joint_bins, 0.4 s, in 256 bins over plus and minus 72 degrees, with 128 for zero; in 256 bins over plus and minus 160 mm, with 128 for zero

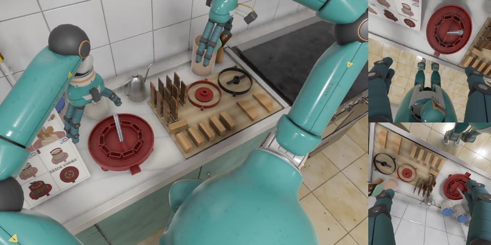R joints 16 145 16 93 -34 100 102, 320 -339 464, 4 -2 -100, -14 99 -2, 126, tips 0 -75 146, 12 74 147, -12 74 147. L joints 119 37 -66 79 -69 106 -17, 439 3 357, 0 0 -100, 0 -100 0, 126, tips 0 75 145, 12 -74 147, -12 -74 147. Torso joints 474. Base. Camera 26 197 924, 33 -48 -81, -77 -64 6

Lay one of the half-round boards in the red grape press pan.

145 124 106 128 121 128 93 255 128 128 128 128 128 128 128 128 128 128 128 128 128 128 128 128 255 128 128 128 128 128 128 128 128 128 128 128 128 128
